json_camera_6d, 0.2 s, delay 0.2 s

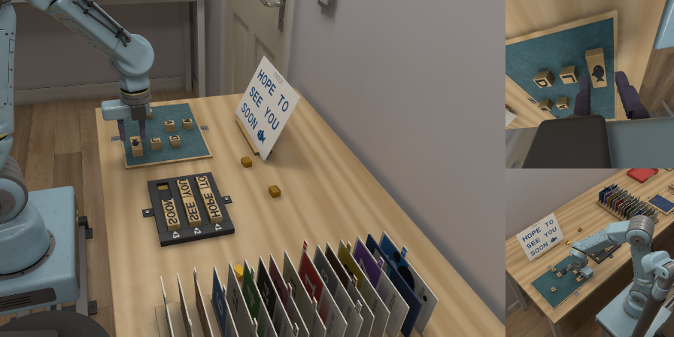R -270 -85 1108, -4 81 58, -95 15 -28, 34. Camera 632, 5 -81 -58
{"arm": {"position": [-0.270, -0.085, 1.108], "rotation": [0.311, 0.564, -0.765, -0.950, 0.150, -0.275], "gripper": 0.034}}

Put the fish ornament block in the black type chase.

{"arm": {"position": [-0.269, -0.068, 1.123], "rotation": [0.311, 0.563, -0.765, -0.949, 0.149, -0.276], "gripper": 0.034}}
